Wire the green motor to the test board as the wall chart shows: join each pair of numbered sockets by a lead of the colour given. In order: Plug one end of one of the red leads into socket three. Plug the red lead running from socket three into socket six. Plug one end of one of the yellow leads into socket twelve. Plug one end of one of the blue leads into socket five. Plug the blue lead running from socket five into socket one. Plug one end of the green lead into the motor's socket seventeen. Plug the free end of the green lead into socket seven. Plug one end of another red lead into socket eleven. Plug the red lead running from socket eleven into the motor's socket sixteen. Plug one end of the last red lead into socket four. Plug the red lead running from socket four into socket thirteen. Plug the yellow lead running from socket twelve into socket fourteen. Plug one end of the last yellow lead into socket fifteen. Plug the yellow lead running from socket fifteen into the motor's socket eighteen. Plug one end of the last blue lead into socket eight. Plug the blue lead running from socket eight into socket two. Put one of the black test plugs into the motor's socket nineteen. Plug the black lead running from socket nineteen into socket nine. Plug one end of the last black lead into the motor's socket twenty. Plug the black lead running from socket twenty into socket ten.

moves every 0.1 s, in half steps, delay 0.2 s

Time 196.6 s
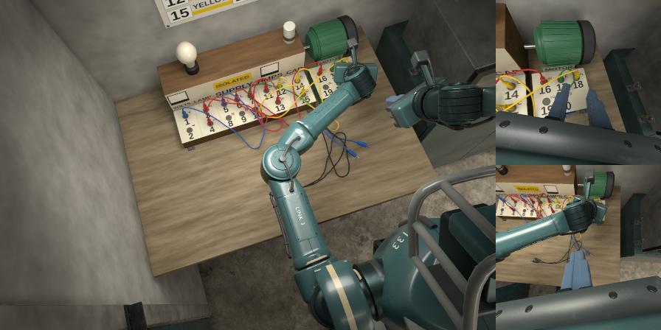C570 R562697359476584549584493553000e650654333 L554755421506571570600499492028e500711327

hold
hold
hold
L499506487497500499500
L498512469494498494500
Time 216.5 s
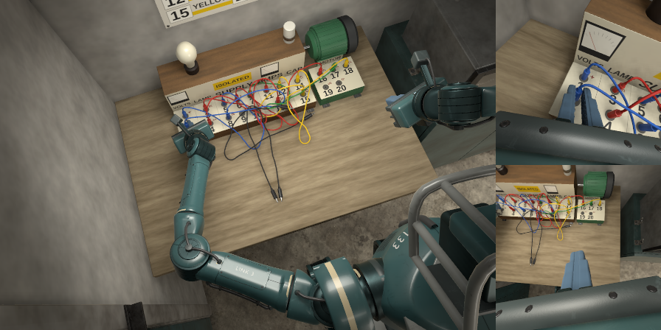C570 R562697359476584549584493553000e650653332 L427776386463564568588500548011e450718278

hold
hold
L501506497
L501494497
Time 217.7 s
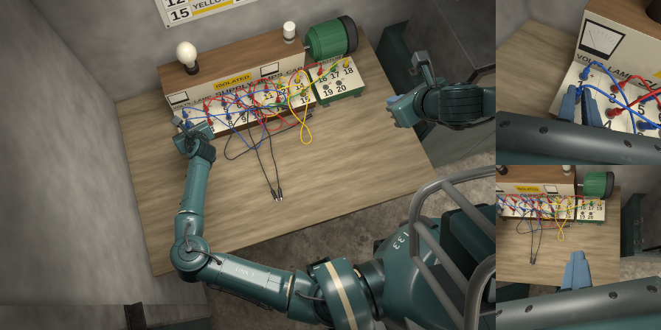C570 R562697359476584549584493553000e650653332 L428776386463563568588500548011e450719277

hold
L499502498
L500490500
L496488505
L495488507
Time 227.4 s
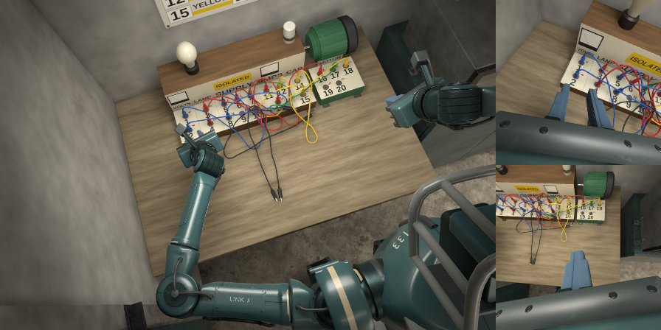C570 R561698359476584549584493553000e650653333 L438755366465569564588500548028e447712257

hold
L514502504501500497496
L531506510503500494500
L560510520509500476500
L583512528514502457500
L600512530516504440500
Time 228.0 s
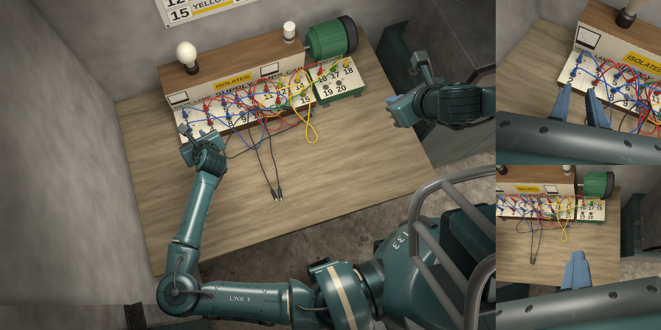C570 R561697359476584549584493553000e650653333 L441755367467569565588498548024e447712258

Re500502500 L605512529516504428500e501506509
L605512529512506421500e501508513
L605512529507506420500e500512521
L603514530501508418500
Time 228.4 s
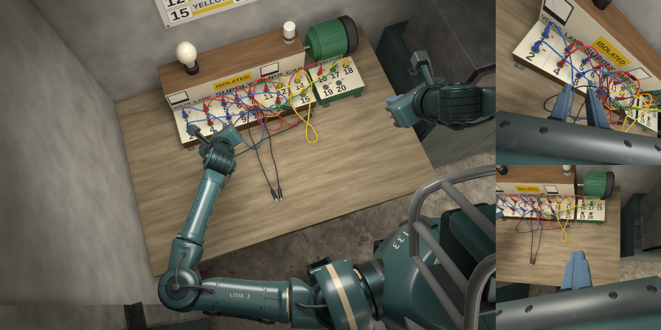C570 R561697359476584549584493553000e650653333 L461758373496568573580459543024e447713261

L599520535496510421500
L596532542493510428500
L591544545491510441500
L574550545495506464500
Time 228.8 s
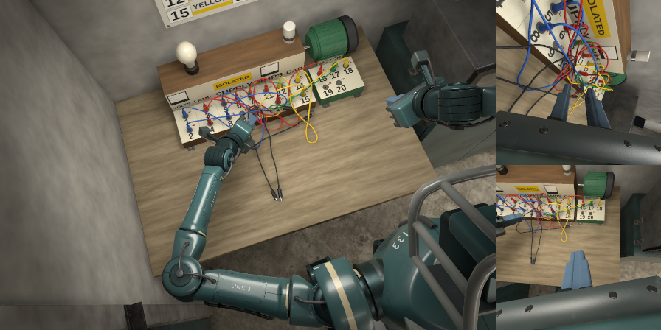C570 R562697359476584549584493553000e650653333 L482761380538557573546420539024e448718267

L555550540498502485500
L535538528
L520526518
L507514508
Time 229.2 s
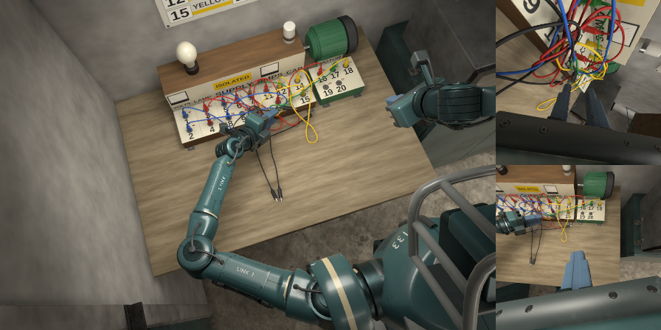C570 R561697359476584549584493553000e650653333 L498771390556546569523412541024e453730280

hold
hold
L500498500
L501500502500500500495
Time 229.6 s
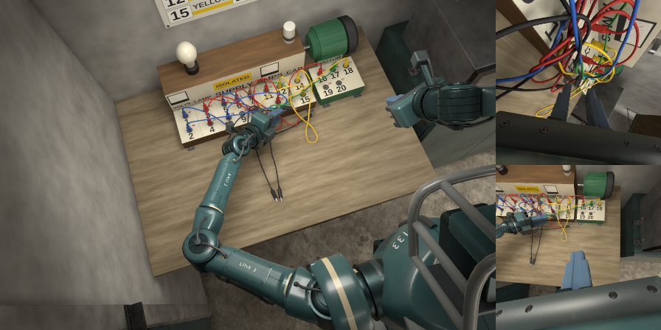C570 R561698359476584549584493553000e650653333 L501775392556546569523412541024e454732283

L504504502503500501500
L508508507509502499500
L518514515520504495500
L522518522528502493500
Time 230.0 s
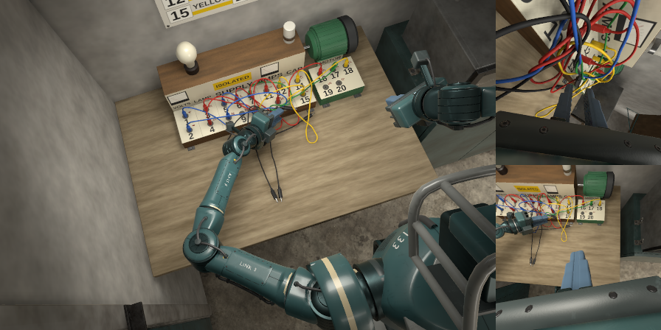C570 R561698359476584549584493553000e650653333 L501775392556545569524411539019e455732283

L523520524525500495500
L520514523515500498500
L515510519
L510506513
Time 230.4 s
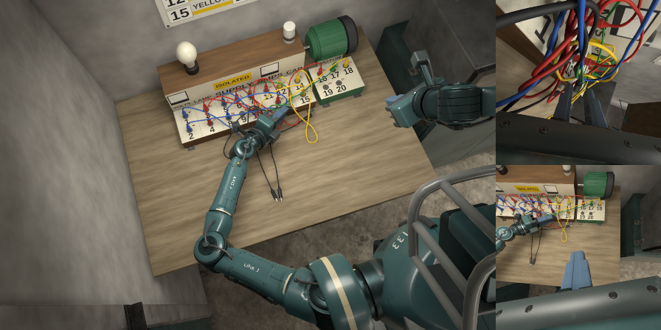C570 R561698359476584549584493553000e650653333 L506779397559531575521405523019e459745283

L504504507
hold
hold
L502500499500500500481
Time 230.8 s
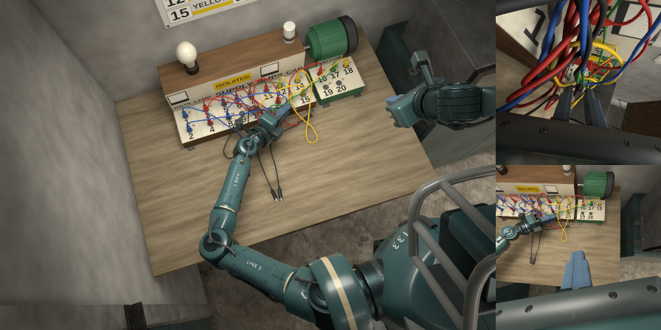C570 R561698359476584549584493553000e650653333 L507780399559530575521405522019e462747286

hold
hold
hold
hold
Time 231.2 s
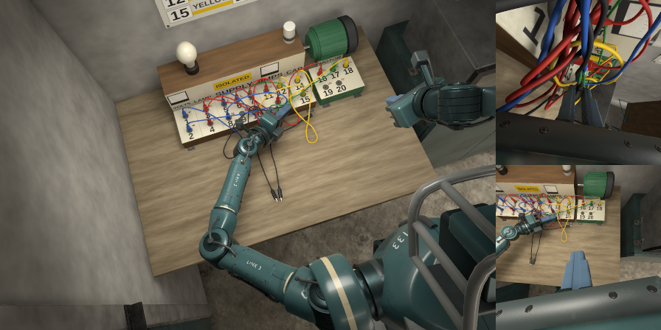C570 R561698359476584549584493553000e650653333 L508780399559531575521405522011e462747286

hold
L489494488
L479484475501500502500
L475456461506502510500
L484434456510506522500
L512432472516512544500
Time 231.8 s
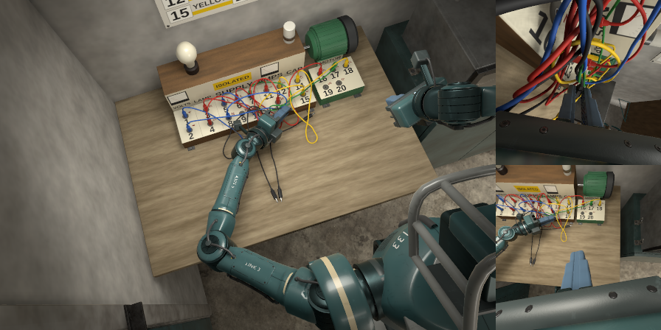C570 R562698359476584549584493553000e650653333 L506779398559531575521405522011e460746283

L543448494523518563500
L556464509525520567500
L557478511522522561500
L555484512520524558500
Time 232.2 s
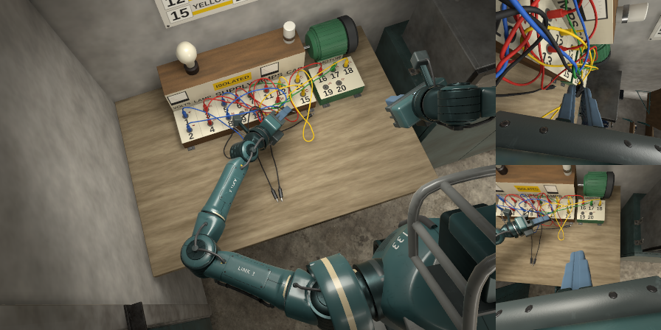C570 R561697359476584549584493553000e650653333 L506767391555537575544411512011e453730281

L561488518521528564500
L568490525522534573500
L568492534522538578500
L562494547519538572500e567452576
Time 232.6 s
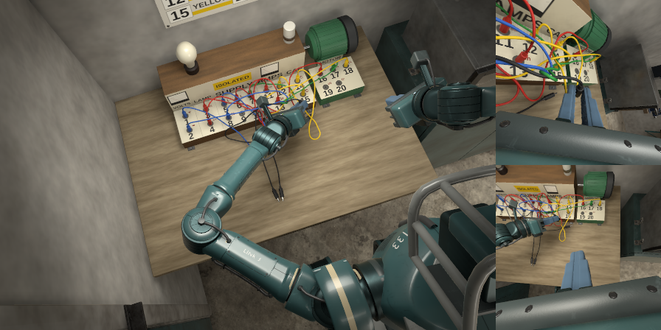C570 R561698359476584549584493553000e650653333 L518762394548549573578439489011e457712293

L553500576513530555500e586458584
L542512596507520535500e593484580
L527538586503510517500
L515558561
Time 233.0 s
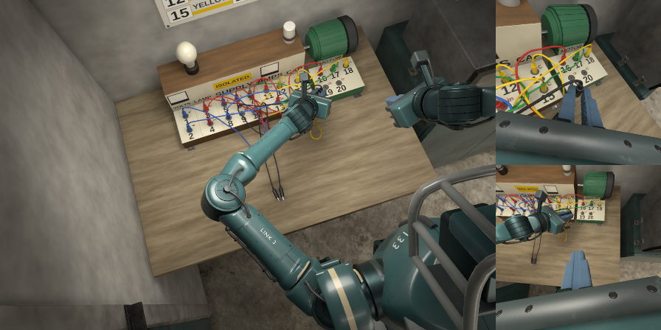C570 R561697359476584549584493553000e650653333 L532761402537561569591489461011e471703309

L503554533
L500538512502498499500
L499520503
L500510500
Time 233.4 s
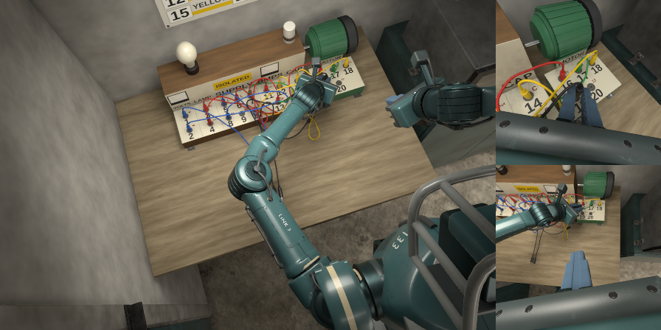C570 R561698359476584549584493553000e650653332 L537770419535565568589500455011e483710319

hold
L499502498
hold
hold
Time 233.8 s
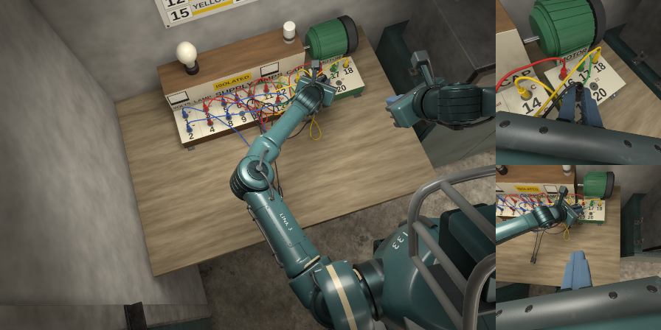C570 R561698359476584549584493553000e650653333 L537773419534564569589500455011e484712320

L505508501
L511514503
L508518502
L503516501
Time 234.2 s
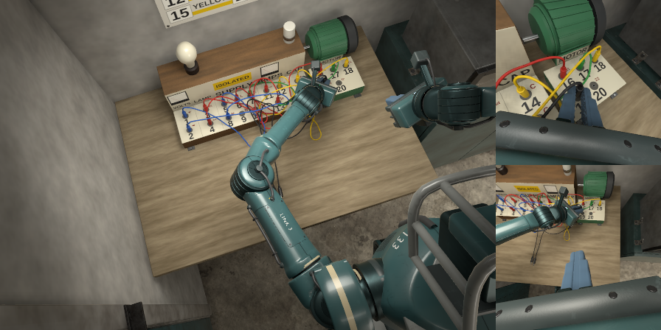C570 R561697359476584549584493553000e650653333 L537774419534564569589500455011e484712320

L500518500
L500518500
L500516500
hold
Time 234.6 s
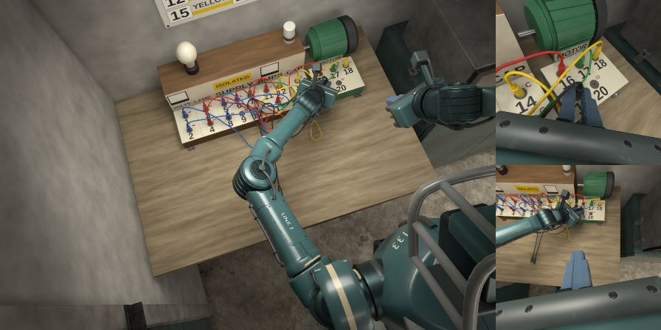C570 R561697359476584549584493553000e650653333 L538777419535564569589500455011e485714321

hold
L500502500
L500490500
L501488502
